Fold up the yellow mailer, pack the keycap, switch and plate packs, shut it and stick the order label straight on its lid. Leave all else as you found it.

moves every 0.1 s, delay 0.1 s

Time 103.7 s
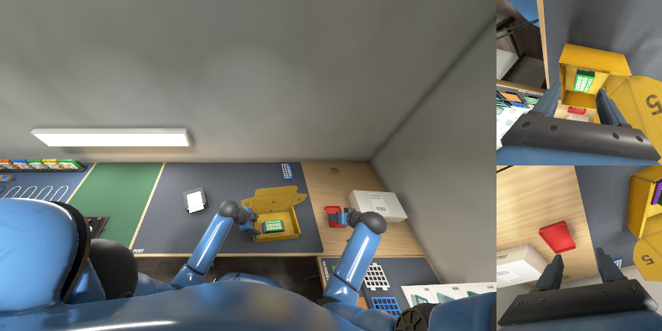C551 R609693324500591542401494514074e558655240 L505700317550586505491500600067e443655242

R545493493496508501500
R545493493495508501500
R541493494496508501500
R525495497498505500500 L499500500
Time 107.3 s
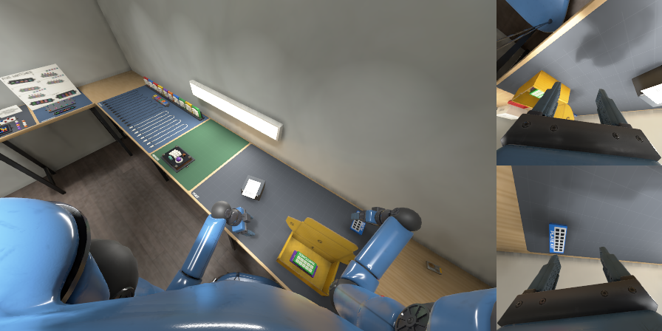C551 R631690321504594535404494527075e570653249 L503699316550587504491500600067e442655241

hold
hold
R516505508498505500500
R532511515495511501500
R535518516495513501500
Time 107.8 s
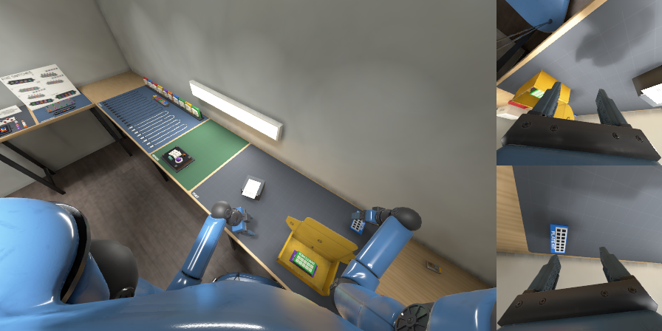C551 R636691323506594533406494533075e576651254 L503699316550587504491500600067e443655241

R532524515495513500500
R526529512495513500500
R520533509495513499500
R515537506496513499500
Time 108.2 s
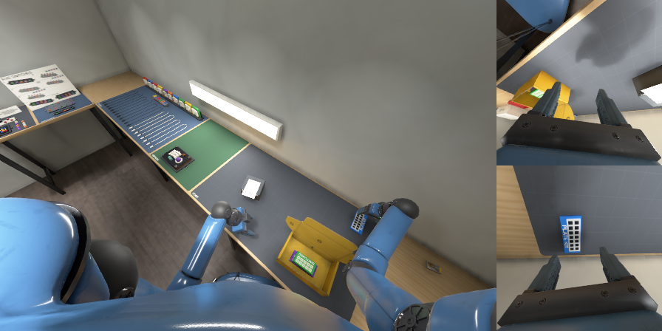C551 R648703329510597524414496551075e584646262 L503699316550587504491500600067e442655240

R511536505496512499500
R506523503498507499500
hold
hold
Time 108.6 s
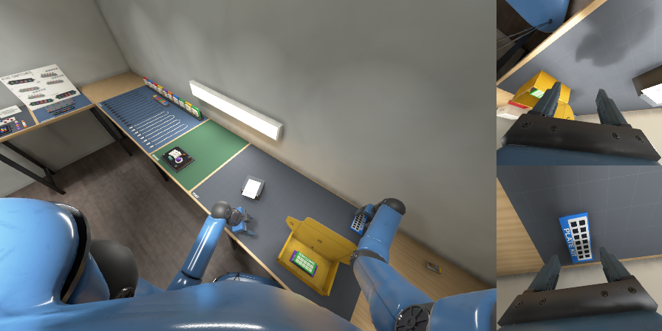C551 R653716331514597518422500563075e588643266 L503699316550587504491500600067e442655240

R499499499
hold
hold
hold
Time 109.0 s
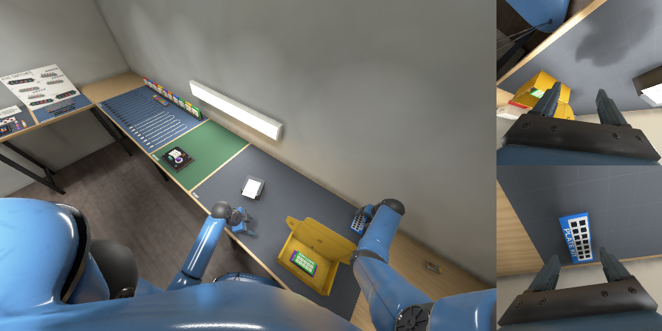C551 R653715331514597518422500563075e588643267 L503699316550587504491500600067e442655241

hold
hold
hold
R502510503
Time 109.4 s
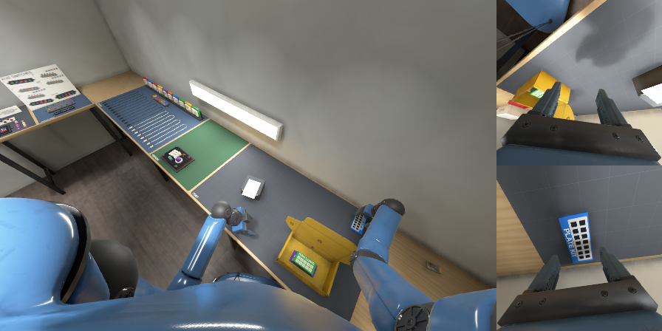C551 R653715331514597518422500563075e587643266 L503699316550587504491500600067e442655240

R505522508499501500500
R506526508
R504526505
R501521502
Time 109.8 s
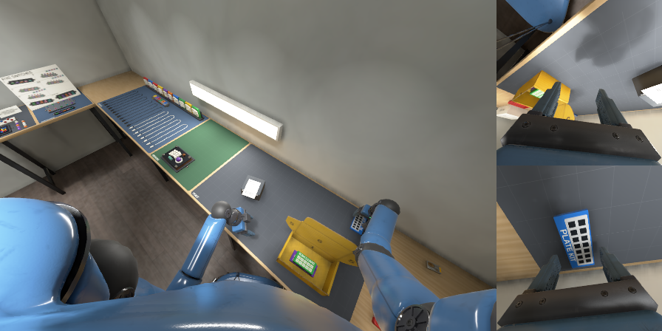C551 R655725333514598517423500563075e594636273 L503699316550587504491500600067e442655240

R500513500
R500506499
hold
hold
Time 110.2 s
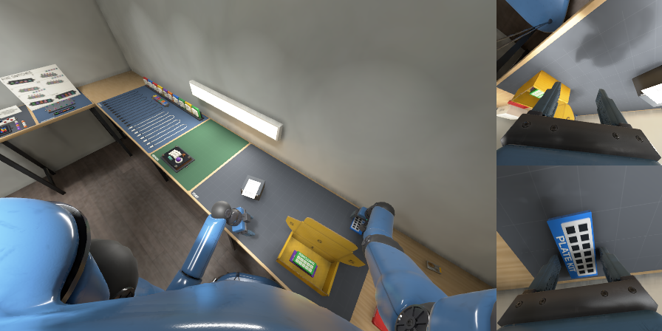C551 R655730333514598517423500563075e596634275 L503699316550587504491500600067e442655241

R500500500500500500497
hold
hold
R500499500500500500497
